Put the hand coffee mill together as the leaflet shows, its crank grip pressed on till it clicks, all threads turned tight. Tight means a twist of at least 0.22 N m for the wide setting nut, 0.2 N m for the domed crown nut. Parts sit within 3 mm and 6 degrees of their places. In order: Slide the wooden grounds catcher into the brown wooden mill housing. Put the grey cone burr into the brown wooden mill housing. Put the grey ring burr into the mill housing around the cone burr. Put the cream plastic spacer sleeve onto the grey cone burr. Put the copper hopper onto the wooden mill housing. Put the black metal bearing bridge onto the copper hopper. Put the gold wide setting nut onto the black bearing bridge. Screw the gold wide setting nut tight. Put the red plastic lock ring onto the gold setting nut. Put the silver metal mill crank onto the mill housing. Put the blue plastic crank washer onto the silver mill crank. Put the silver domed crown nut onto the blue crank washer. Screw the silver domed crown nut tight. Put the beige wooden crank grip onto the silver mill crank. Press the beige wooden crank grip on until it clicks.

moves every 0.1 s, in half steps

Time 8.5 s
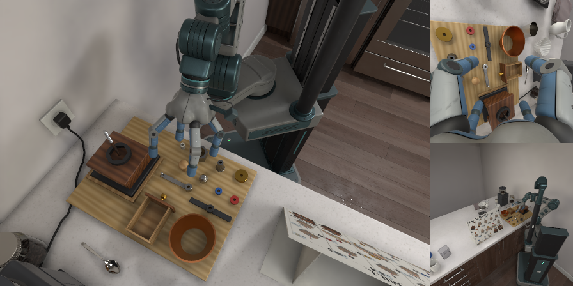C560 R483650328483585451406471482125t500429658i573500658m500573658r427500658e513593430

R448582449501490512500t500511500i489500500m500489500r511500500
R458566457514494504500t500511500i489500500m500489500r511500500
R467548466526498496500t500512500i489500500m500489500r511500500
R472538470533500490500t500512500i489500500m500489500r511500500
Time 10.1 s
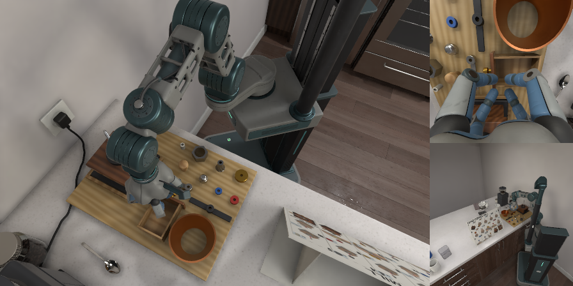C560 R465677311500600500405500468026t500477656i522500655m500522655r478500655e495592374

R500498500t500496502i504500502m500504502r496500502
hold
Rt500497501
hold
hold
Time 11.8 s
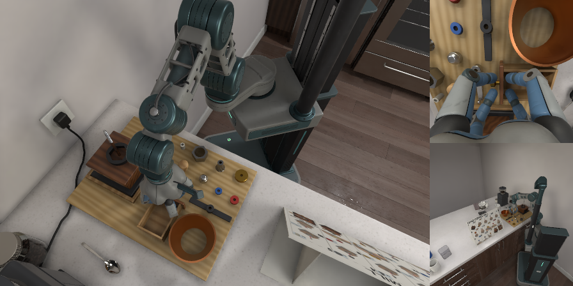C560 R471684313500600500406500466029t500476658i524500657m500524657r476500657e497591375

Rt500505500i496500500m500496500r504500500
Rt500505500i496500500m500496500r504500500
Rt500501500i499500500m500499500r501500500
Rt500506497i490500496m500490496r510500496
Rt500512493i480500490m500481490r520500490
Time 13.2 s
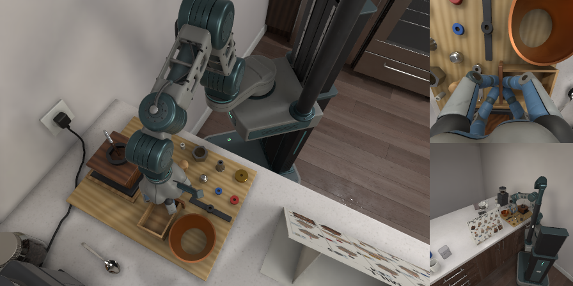C560 R471682313500600500406500466013t500482656i514500656m500514656r483500657e497591375

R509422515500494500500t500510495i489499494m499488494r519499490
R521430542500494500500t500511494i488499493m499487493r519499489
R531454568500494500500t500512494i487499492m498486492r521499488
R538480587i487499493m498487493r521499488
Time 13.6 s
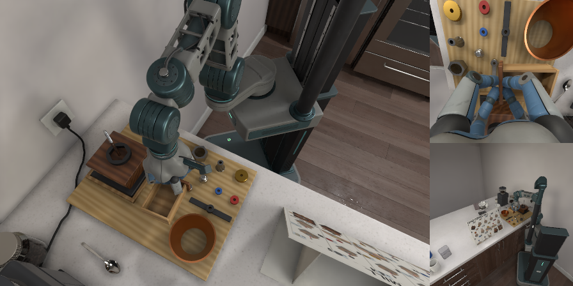C560 R476668323499600500407499462013t500482656i514500655m500514656r483500657e502587386

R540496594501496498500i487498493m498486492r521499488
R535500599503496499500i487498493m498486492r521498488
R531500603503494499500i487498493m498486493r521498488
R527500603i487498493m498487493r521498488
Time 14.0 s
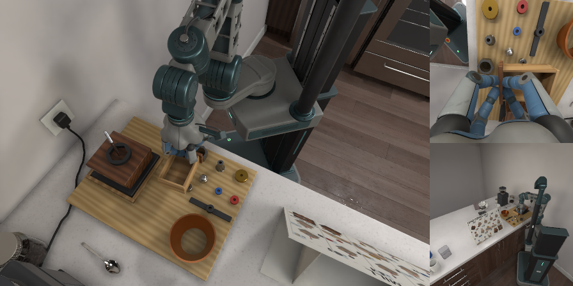C560 R483668341499600500409499459013t500482656i514500655m500514656r483500657e508586407

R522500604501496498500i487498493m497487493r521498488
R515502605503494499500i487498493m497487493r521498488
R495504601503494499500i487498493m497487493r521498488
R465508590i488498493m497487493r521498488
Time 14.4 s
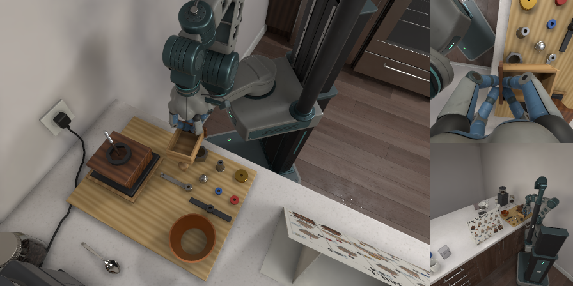C560 R484668365500600500410500456013t500482656i514500655m500514656r483500657e512591428

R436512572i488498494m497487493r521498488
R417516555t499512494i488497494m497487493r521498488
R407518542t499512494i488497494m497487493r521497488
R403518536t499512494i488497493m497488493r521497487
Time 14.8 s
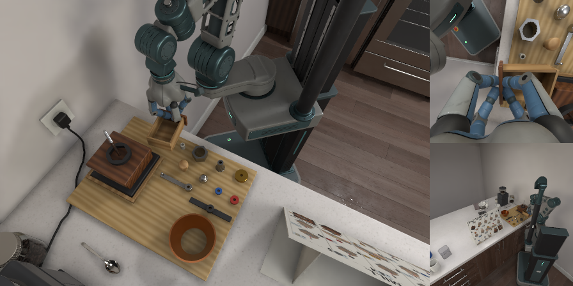C560 R467672376501600501410501456013t500482656i514500656m500514656r483500657e512589430

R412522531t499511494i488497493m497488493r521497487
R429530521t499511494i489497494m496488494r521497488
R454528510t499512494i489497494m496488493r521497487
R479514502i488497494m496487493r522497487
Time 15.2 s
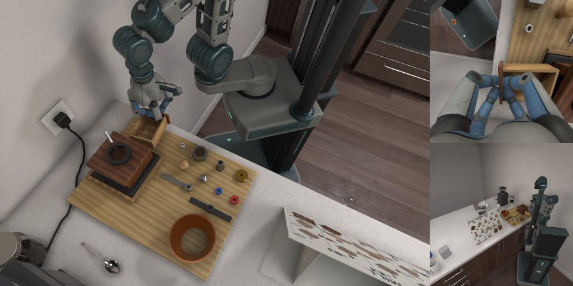C560 R454677380501600501410501456013t500482656i514500656m500514656r483500657e504587425

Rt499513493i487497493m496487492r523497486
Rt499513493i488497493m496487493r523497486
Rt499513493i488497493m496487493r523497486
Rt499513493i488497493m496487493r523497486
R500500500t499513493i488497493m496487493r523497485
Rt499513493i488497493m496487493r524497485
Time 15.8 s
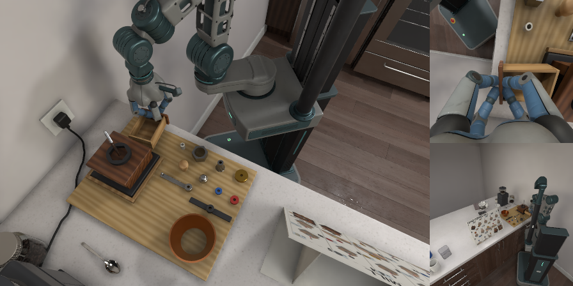C560 R454677380500600501410501456012t500482656i514500655m500514655r483500657e504587424

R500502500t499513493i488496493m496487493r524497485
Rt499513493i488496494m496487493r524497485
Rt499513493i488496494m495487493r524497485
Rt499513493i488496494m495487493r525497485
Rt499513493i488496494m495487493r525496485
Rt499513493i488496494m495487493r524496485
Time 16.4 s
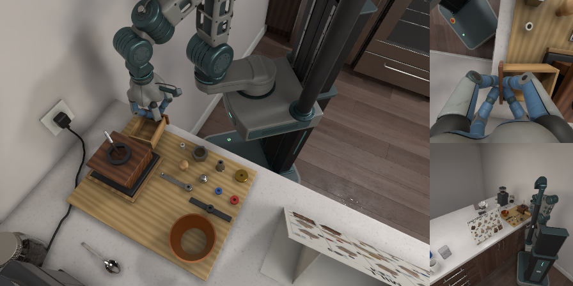C560 R454678380500600501410501456013t500482656i514500656m500514655r483500657e504586424

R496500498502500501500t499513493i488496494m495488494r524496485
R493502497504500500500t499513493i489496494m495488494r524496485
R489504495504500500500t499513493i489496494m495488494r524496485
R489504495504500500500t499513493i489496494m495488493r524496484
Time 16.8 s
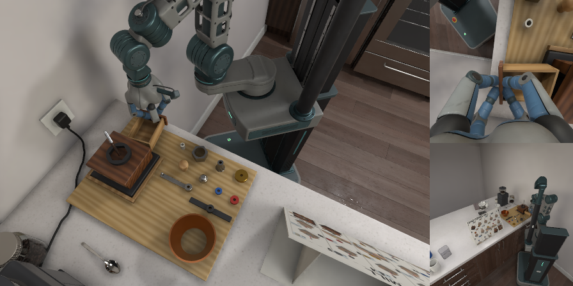C560 R452678380500600504410502456013t500482656i514500656m500514656r483500657e502586422

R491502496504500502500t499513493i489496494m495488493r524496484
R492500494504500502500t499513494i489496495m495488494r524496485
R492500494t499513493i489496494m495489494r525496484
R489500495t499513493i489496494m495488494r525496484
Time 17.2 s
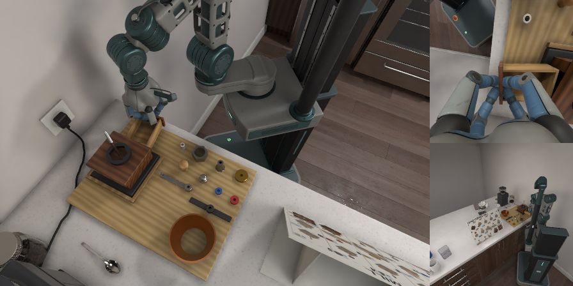C560 R450679378500600506410503456013t500482656i514500656m500514656r483500657e500586420

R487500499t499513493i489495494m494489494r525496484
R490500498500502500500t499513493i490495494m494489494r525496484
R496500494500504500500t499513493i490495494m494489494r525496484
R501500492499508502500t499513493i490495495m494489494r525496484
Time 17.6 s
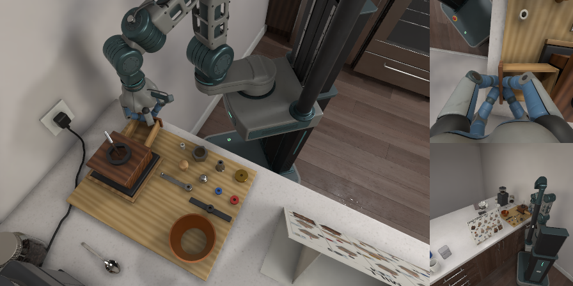C560 R449679377500600506410503457013t500482656i514500655m500514656r483500657e499586418

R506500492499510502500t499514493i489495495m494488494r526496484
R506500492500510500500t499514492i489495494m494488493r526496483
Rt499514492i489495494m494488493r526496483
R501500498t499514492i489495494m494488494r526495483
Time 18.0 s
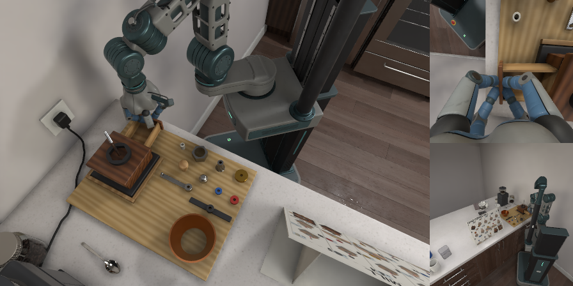C560 R450679376500600506407503462013t500482656i514500656m500514655r483500657e499586417

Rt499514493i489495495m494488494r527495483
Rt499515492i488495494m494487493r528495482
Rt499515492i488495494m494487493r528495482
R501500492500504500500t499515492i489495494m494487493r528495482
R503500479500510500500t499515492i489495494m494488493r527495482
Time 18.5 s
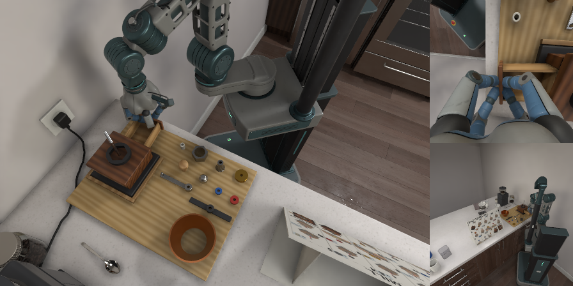C560 R450679376500600506407502463013t500482656i514500656m500514656r483500657e499586417

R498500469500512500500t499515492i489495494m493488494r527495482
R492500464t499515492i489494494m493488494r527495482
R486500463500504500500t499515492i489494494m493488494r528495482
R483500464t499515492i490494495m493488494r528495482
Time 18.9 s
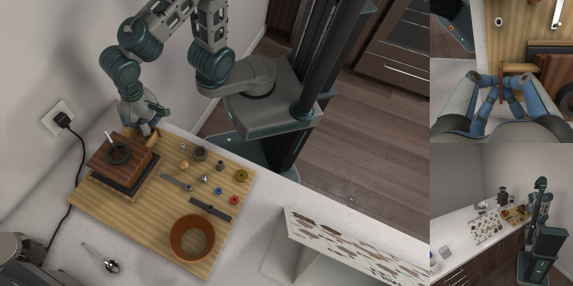C560 R449679370501600506405503469013t500482656i514500656m500514656r483500656e496586411

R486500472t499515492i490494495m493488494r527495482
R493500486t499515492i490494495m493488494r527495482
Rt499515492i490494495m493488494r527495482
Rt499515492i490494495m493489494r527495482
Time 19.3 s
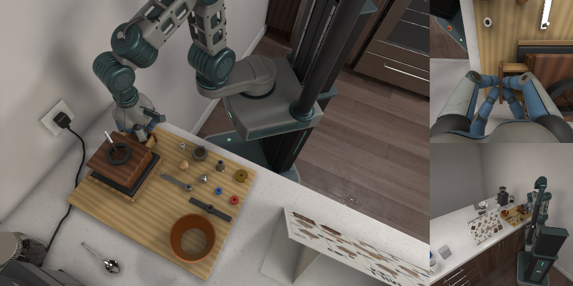C560 R446679365501600506405503469013t500483656i514500656m500514656r483500656e493586407

Rt499514492i490494495m493489494r527495482
Rt499511495i493497497m497491496r521497488
Rt500504499i498498499m498497499r507499497
Rt500499500i501500500m500501500r499500500
Rt500496500i503500500m500503500r497500500
Ri503500500m500503500r496500500
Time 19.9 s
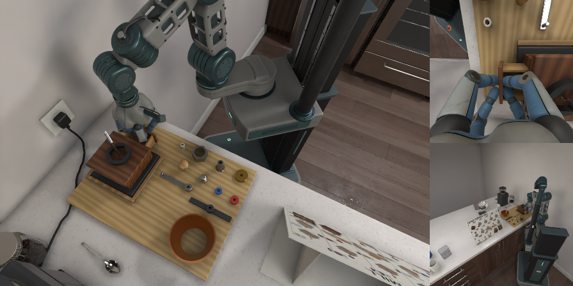C560 R446679365501600506405503469018t500480656i516500656m500517656r481500657e494586408

hold
Rt500499500m500502500
Rt500501500i501500500
Rt500500501i504500500m500504500r499500500
Rt500499501i505500501m500504501r498500500
Rt500498501m500504501
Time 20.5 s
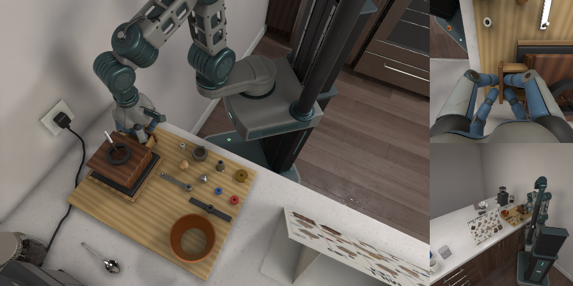C560 R447679365501600506405503469025t500478657i522500657m500522657r477500657e494586408

Rt500498500i503500501
Rr499500501
Rt500499500
R501490503492500503500
R503472503478498510500
R507464514470498513500
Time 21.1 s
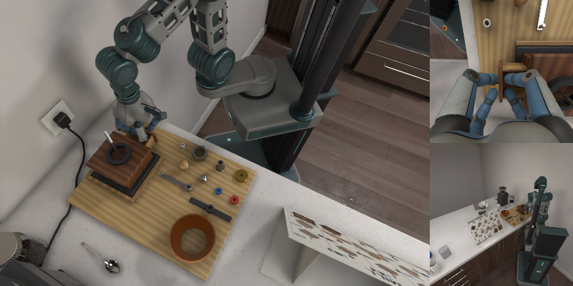C560 R447678365499600502405500469027t500477657i523500657m500523657r476500658e497586412

R513472525466500513500
R516488533466500513500
R518498539466498513500
R516508533470498513500
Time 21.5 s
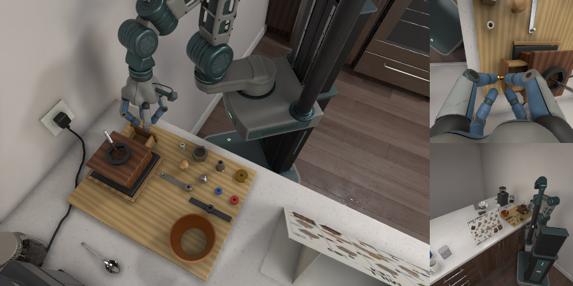C560 R449673370487596475407480471028t500476657i523500657m500523657r476500658e511588430

R511516520479500508500e532512547
R505520509485500504500e508504532
R497520507487500505500e482494542
R496520509489500506500e460486561
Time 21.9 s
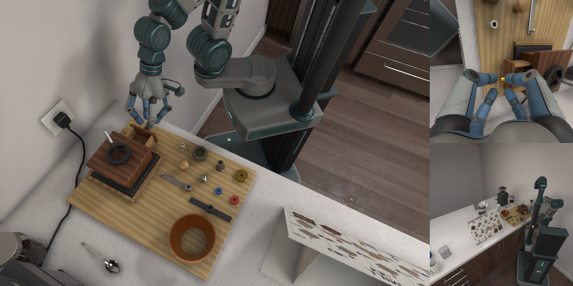C560 R450677373481591463408470474028t500476657i523500657m500523657r476500658e514589439

R503520503489498506500e452484555
R497520481489498504500m500501500e455486517
R486516461e455490483
R478510451497500501500e458494466
